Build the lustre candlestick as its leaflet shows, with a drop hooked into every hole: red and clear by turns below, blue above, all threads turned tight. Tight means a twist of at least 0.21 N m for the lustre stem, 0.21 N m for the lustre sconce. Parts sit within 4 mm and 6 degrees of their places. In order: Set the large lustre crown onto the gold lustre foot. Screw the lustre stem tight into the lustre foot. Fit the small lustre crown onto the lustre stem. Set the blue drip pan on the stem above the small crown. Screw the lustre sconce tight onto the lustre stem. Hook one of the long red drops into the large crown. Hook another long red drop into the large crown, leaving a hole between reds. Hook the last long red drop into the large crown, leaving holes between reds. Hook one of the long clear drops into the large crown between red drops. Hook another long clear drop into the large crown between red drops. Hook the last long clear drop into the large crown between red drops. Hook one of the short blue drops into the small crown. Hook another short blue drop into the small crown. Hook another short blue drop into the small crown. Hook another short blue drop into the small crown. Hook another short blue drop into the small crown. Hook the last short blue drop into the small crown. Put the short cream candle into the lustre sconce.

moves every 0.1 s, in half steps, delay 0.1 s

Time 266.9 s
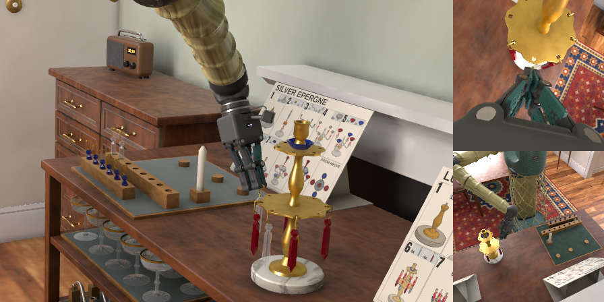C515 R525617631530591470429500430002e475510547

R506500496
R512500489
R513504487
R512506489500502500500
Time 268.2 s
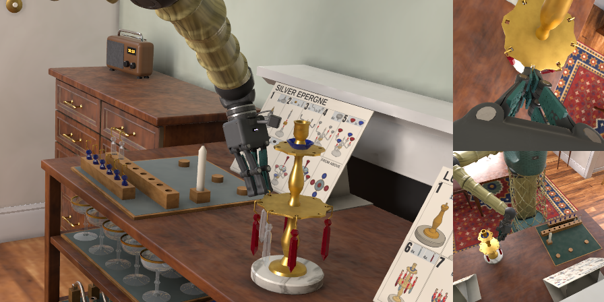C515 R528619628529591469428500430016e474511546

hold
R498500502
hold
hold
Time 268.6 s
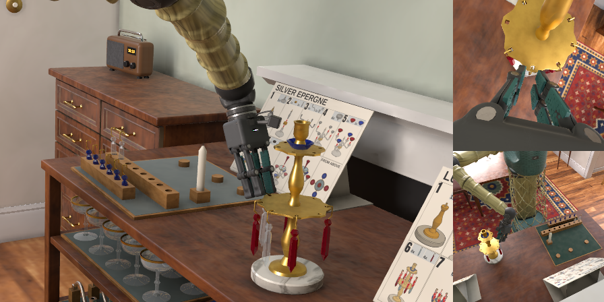C515 R528619628529591469428500430022e474511546

hold
hold
hold
R492496506
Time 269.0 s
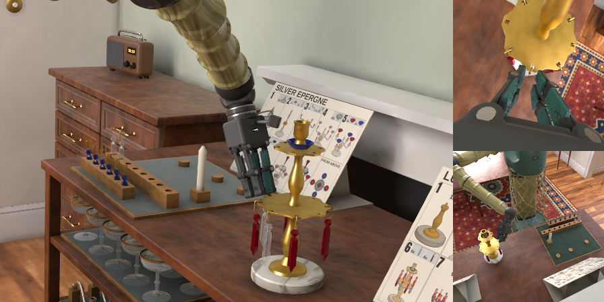C515 R528619628529591469428500430022e474511546

R485490515
R471482531500498500500
R460478546500494500500
R449478564500490500500
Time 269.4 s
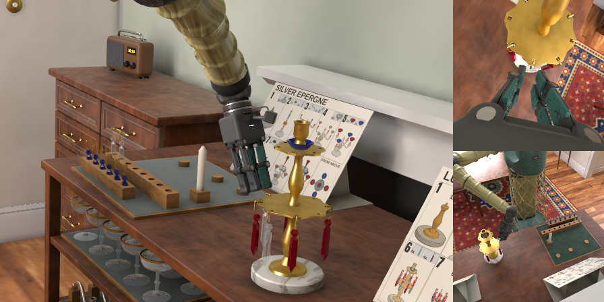C515 R523616633530591470429500429022e475509549

R442480577500484500500e516488537
R438488585500480500500e518492547
R436496589500476500500e521492557
R436500593500474500500
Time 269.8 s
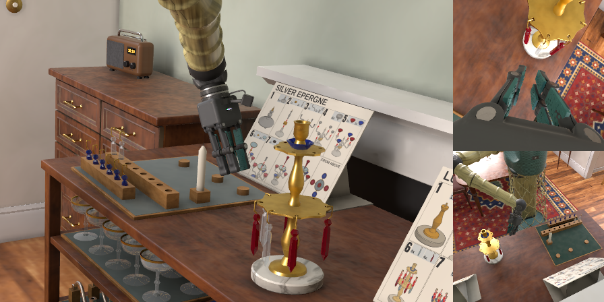C515 R511612649534591474439500421022e479507560

R438502593500474500500
R438502591500472500500
R438500591500472502500
R436500591500474502500e514496575
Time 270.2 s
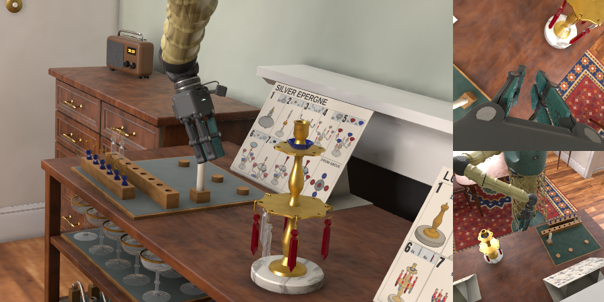C515 R497612670538590481457500410022e484506576

R438502593502474500500e512500576
R438502593502472500500e510498578
R438500593500472500500e506496584
R436502591500472500500
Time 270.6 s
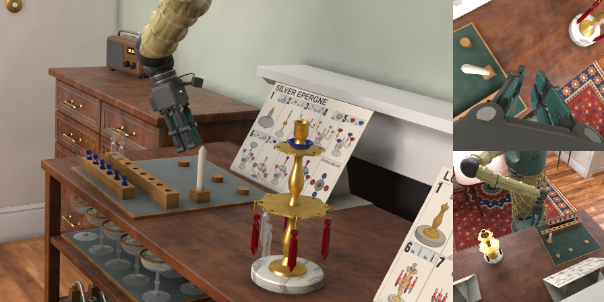C515 R484612690541590489476500403022e486507595

R436502593502472502500
R438500593502472502500
R438502591500472500500
R438502591500474500500
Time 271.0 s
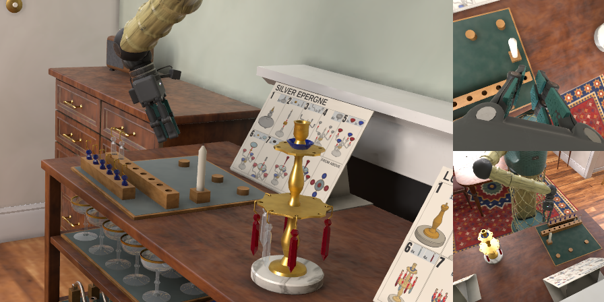C515 R470612710542591498497500400022e486507615

R438502593502474500500
R436502593502472500500
R436502591500472500500e484504579
R438500591500472500500
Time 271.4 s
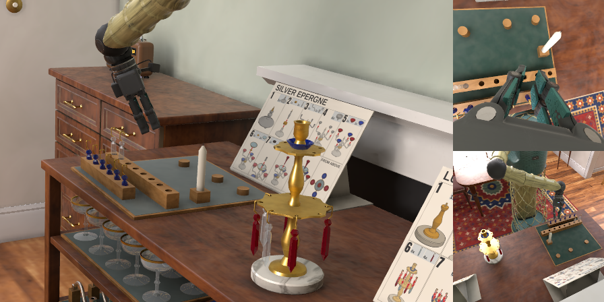C515 R457612731542591507517500401022e482508634

R438502591502472500500
R438504591502472500500
R438508589502474502500
R446518581502476502500
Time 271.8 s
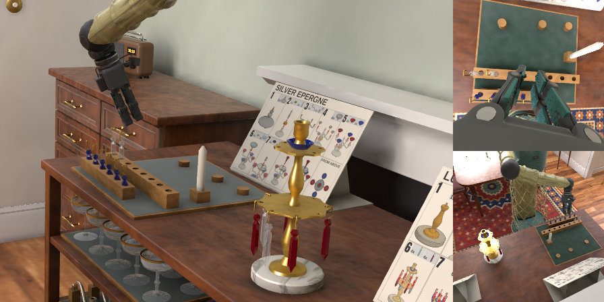C515 R443612751540591515537499407022e476509652

R453530570502478500500
R466540550502484500500
R477542531502490500500
R491534514
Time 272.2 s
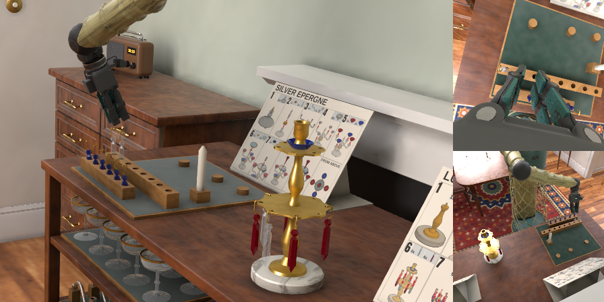C515 R434619765537591521549500413022e471515663

R496524504500498500500
R500514500
R500506500
hold
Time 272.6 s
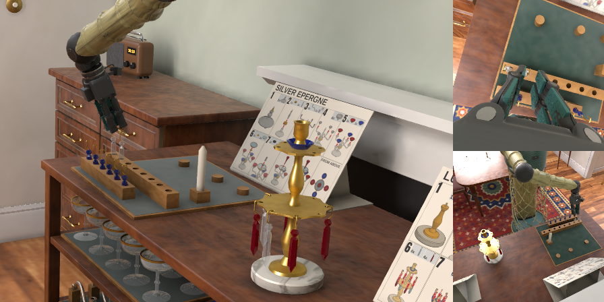C515 R433623766537591521551500414022e471517664

hold
R498516500
R496530500500498500500
R496534500
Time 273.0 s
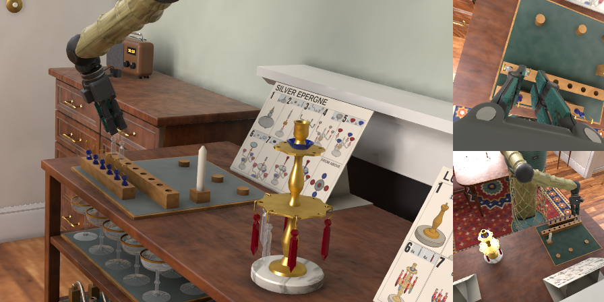C515 R433626766536591522551500414022e470519665

R498528500
R498516500
hold
R500502500
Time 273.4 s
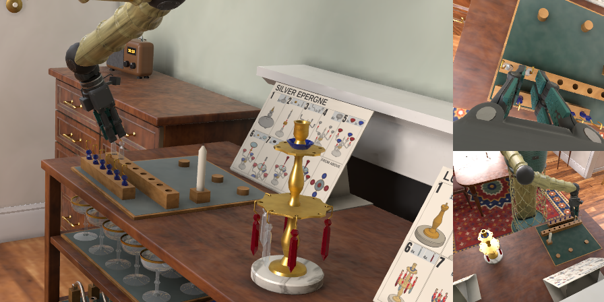C515 R433630766536591522552500414022e470521666

R500502500500500500478
hold
hold
hold
hold
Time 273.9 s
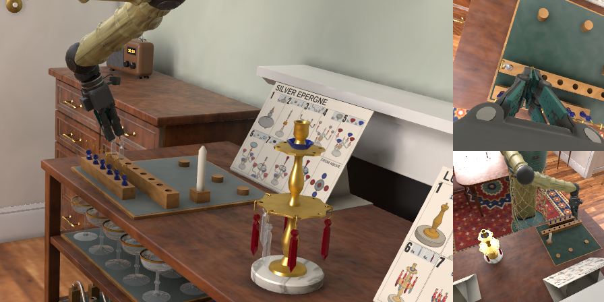C515 R433630766536591522552500414002e470521666

hold
R500492500
R500480500
R500458498
R502436498
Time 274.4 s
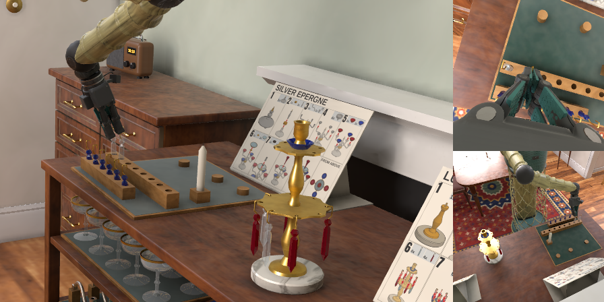C515 R433626766536591522552500414002e471518665

R506418494500498502500
R513410485500496502500
R525414473498492502500
R538428460496490502500
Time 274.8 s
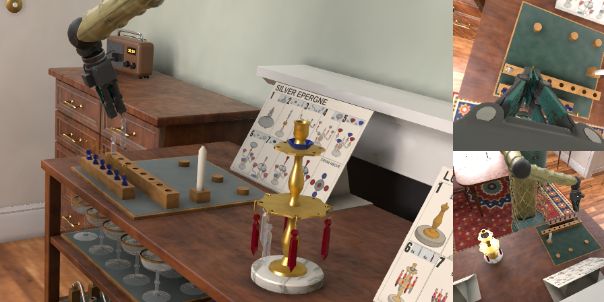C515 R435608763535591523554501416002e474505656

R552446450496486504500e532458410
R563464437496482506500
R571484429494480506500
R575498424494478506500
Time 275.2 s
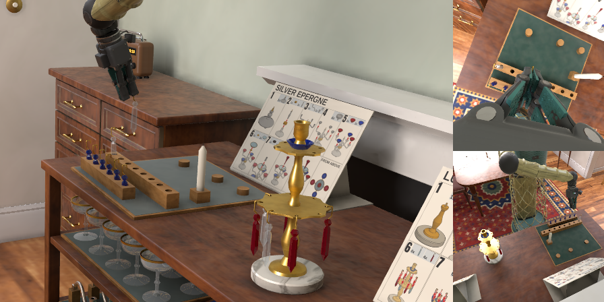C515 R447597751529592524563500423002e481498636

R573506425494478506500
R575506424494478504500
R574508422494478504500
R574510422494478506500e509500395
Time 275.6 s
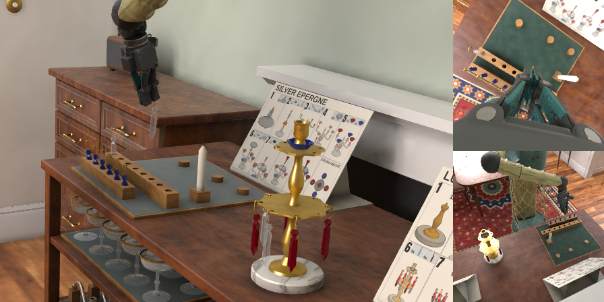C515 R463597734521594525576500434002e484497612

R574510422492478504500e505504402
R574510422492478504500
R575508424492478504500
R575508424492478502500
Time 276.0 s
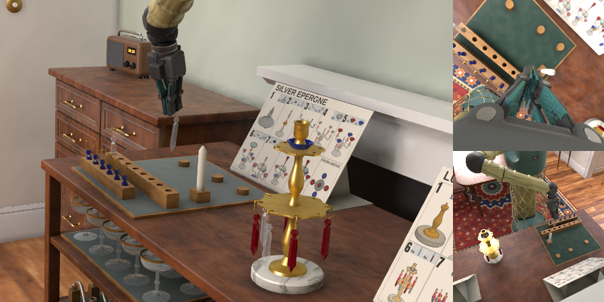C515 R479599717513596523586500448002e485498592

R573508425492478502500
R575508424494478502500e491510426
R575508424494478502500e491512428
R575510424494478502500e489510434
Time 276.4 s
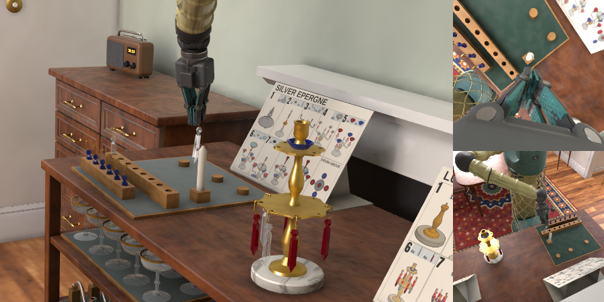C515 R496601700508598520593500463002e483501576

R575508424494478500500e487508439
R575510426496478500500
R575510426498478500500
R575510424498478500500
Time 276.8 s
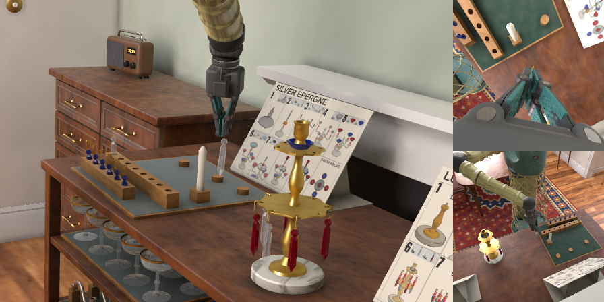C515 R512602683503598518598501480002e480504563

R577510424498478498500
R577510426498478498500
R577510426498478498500
R575510426500476500500
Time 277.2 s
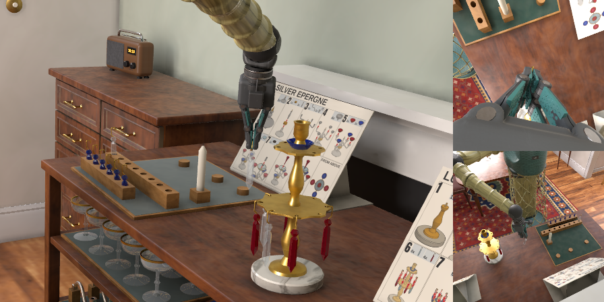C515 R529604666500598518600500497002e478507555

R575510426500476500500
R575510426500478498500
R577510426500478498500e495520484
R577510426500478498500
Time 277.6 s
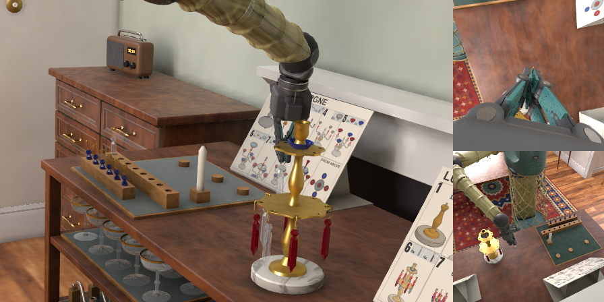C515 R546606650497598518599500514002e476512551

R575512426498478498500
R575510426498478498500
R575510426500478500500
R573508425500478498500
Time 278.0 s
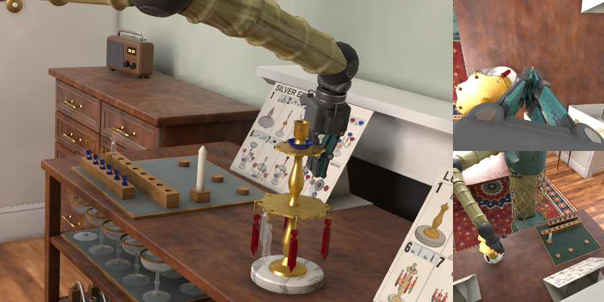C515 R563608633494598517595500531002e477516552

R564510419498476498500
R556510413498476498500
R542510408500476500500
R528510405504476500500
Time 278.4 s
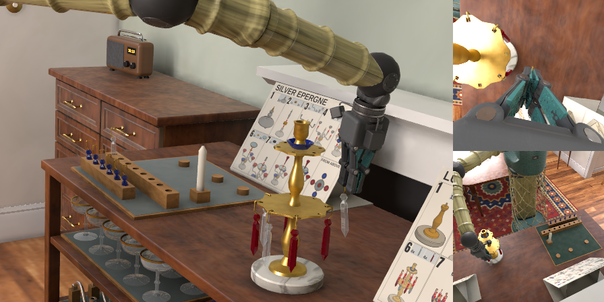C515 R576610614491598516588500548002e478520554

R508514404508476504500
R488516408512476509500
R468518425517480513500
R455518446519482517500
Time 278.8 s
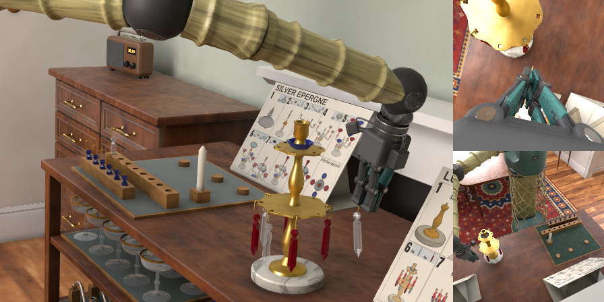C515 R577613594483596522578500563002e475525548

R451518472517486515500
R456516496513492511500
R464512508506496508500
R477504513502498504500
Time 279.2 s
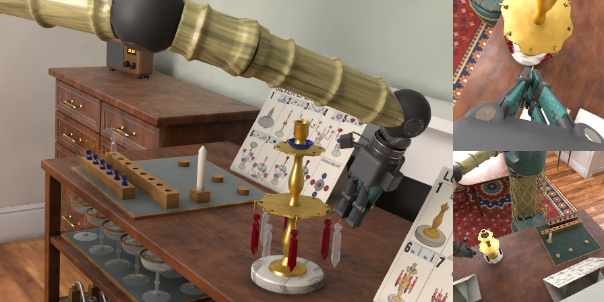C515 R567617588472591530572500569002e472528542

R488500511
hold
hold
hold
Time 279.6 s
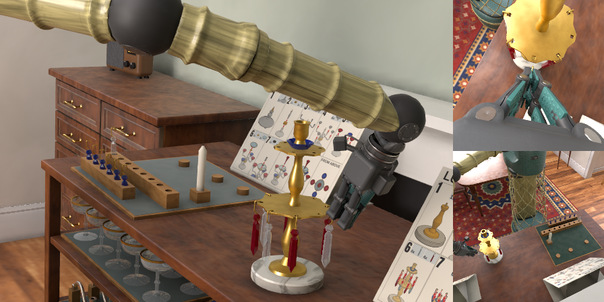C515 R566618589471591530572500570002e472527541

R496498504
hold
hold
hold
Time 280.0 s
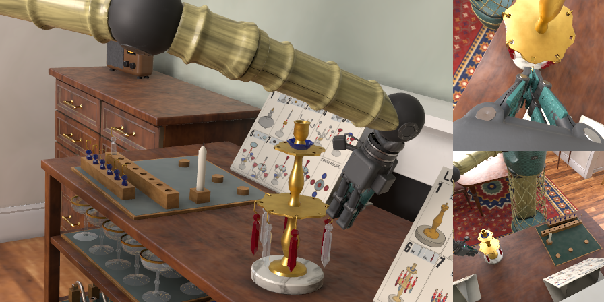C515 R565617590471591530572500570002e472527541

hold
hold
hold
hold
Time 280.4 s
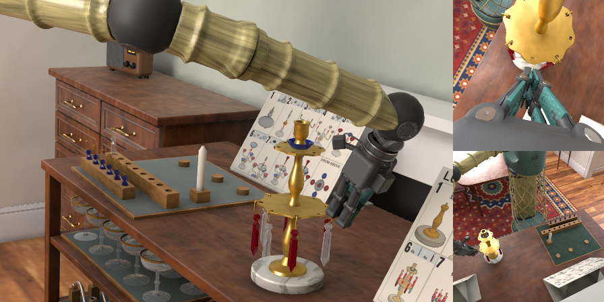C515 R565617590471591530572500570002e472528542

hold
hold
hold
R502502496
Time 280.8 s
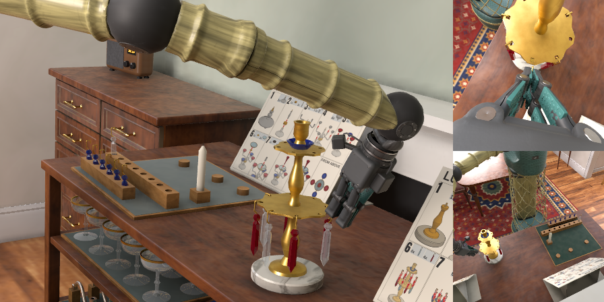C515 R565617590471591530572500570002e472528542

hold
hold
hold
hold
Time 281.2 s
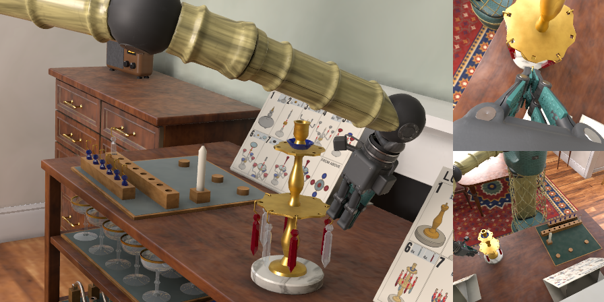C515 R566618589471591530572500570002e472528542

hold
hold
hold
hold
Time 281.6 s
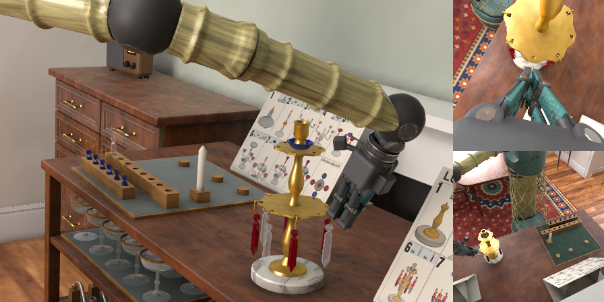C515 R566618589471591530572500570002e472528542

hold
R496498504
hold
hold
hold
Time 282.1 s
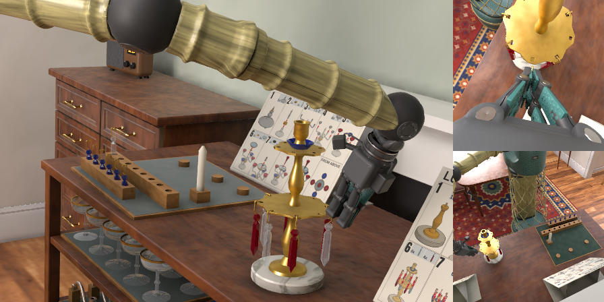C515 R565617590471591530572500569002e472528542

R498500502
hold
hold
hold
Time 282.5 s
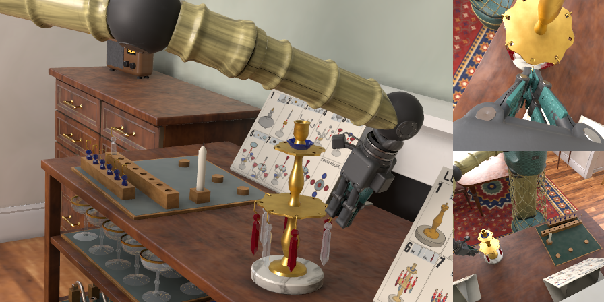C515 R565617590471591530572500570002e472528542

hold
R500502500
R500502500
hold
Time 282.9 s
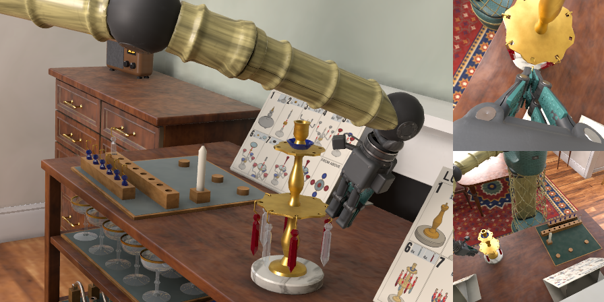C515 R565617590471591530572500570002e472528542

hold
hold
hold
hold
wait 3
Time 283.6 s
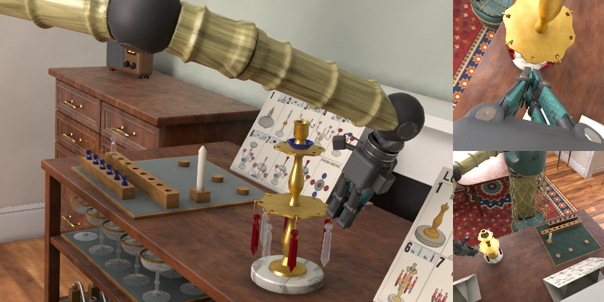C515 R565617590471591530572500570002e472528542

hold
hold
R492500506
R484500511
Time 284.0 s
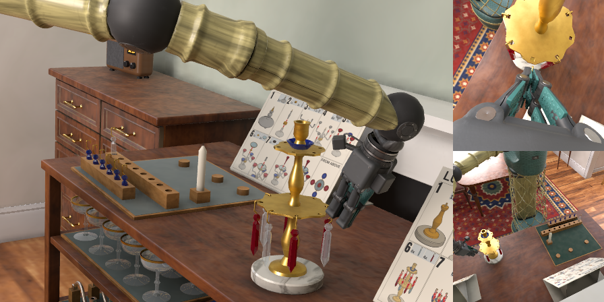C515 R565617590471591530572500570002e472528542

R482502511
R484504511502498500500
R490508508
R494510504
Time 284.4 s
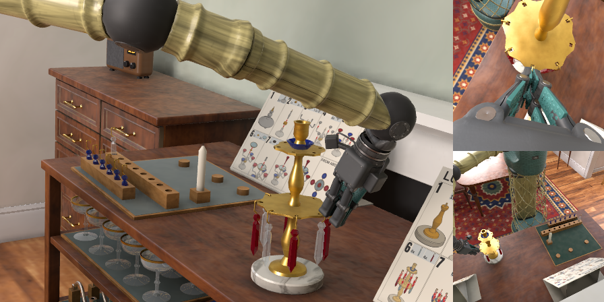C515 R562618592471591531571499570002e471527539

R498508502
hold
hold
hold
R498500502498500500516
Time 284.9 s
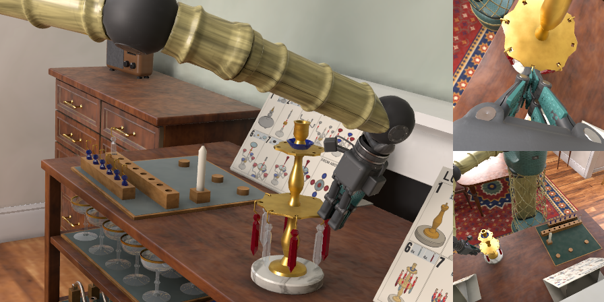C515 R562619592471590531571499570002e471528540

hold
R498500502500500500500
hold
hold
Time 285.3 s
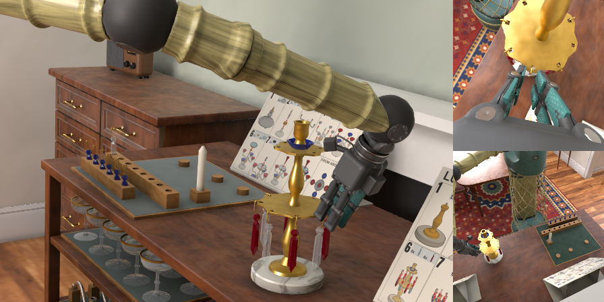C515 R562619592470591530571500570022e471528540

hold
R506494496
R514488491
R528478491496502496500
R542472494490506490500
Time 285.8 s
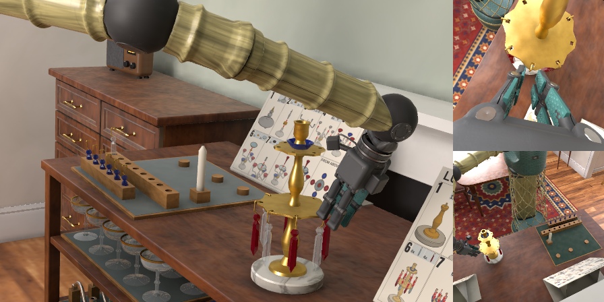C515 R564618591471591530572500570022e472527542

R551470512483510485500
R552474536477514481500
R543478566475518479500
R528486587475522479500
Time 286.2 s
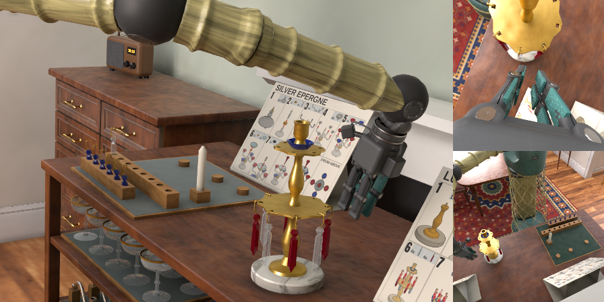C515 R575612595483597520577500563022e475522548

R505490602479524483500
R485492605485524489500
R463496604492524494500
R446500597498524498500
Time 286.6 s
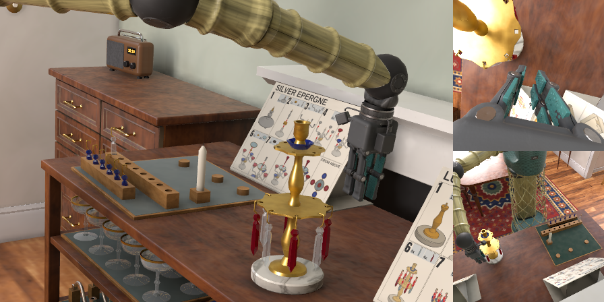C515 R576610616496600508588500548022e478516555

R434500589500522500500
R428502579500522500500e498488492
R425504574502524500500
R423502576502524502500
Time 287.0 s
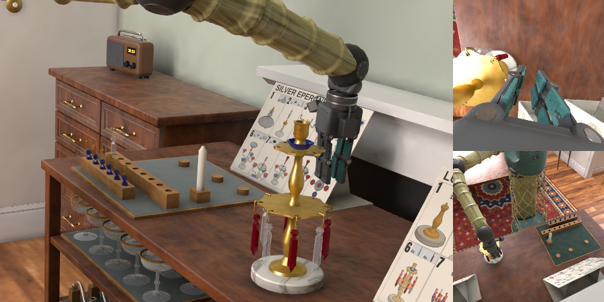C515 R561610636498600507595499532022e478514555

R422500582502522502500
R418498584500522502500
R418500582500522502500
R420500580500522500500
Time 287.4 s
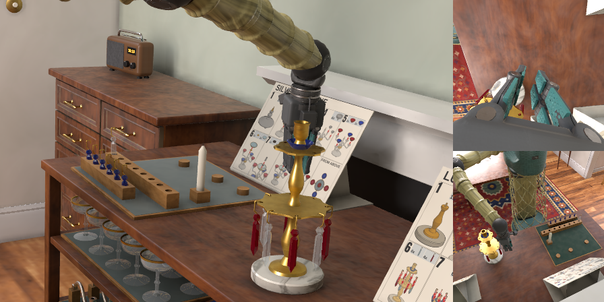C515 R544610653499600508599500515022e479510558

R422502578500522500500
R424502578502522502500
R422502580502522502500e510490536
R420500582500522500500e510488540
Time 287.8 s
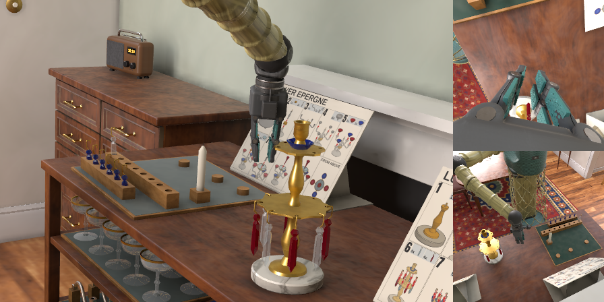C515 R527610670500600509600500498022e481507565

R418500582500522500500e512488547
R422500580502522500500
R422502580502522502500
R422502580504522500500
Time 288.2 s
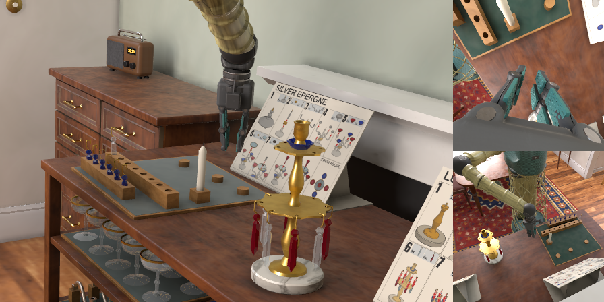C515 R510609688502600509598499481022e484505577

R422504582506522500500
R422502580506522500500e507494558
R422502580508522498500e507496560
R422504582508522498500e505494564
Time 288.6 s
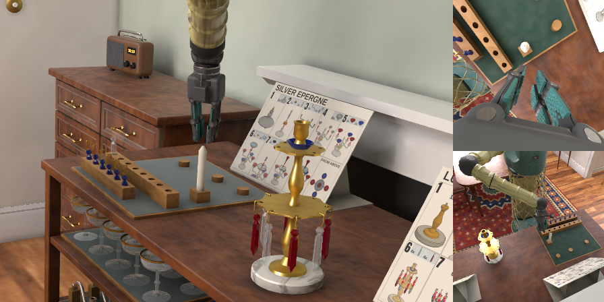C515 R493610706505599512594500465022e486504591

R424504582510522498500e501492572
R424504582510522496500e501496572
R424502582510522494500e498498578
R422502582510522494500e496498582
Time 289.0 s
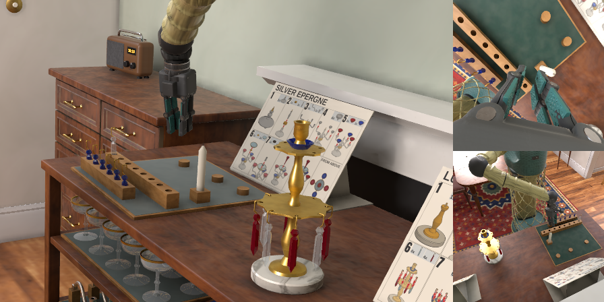C515 R476610724510598517586500449022e486504608

R422504580510522496500
R424504580508522496500
R424504580508522494500
R424504582508522492500
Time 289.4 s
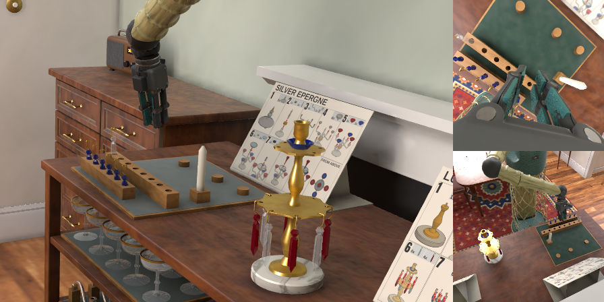C515 R460611741518596521576500436022e483505629

R424504582508522492500e475512599
R424504582508522492500
R424508580508522494500
R426512578508520492500
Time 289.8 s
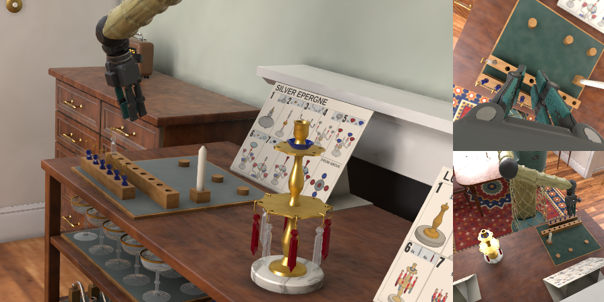C515 R443611759527594522564500423022e476509652

R433520569506518492500
R441530559506516494500
R458540544506512496500
R473544527504508496500
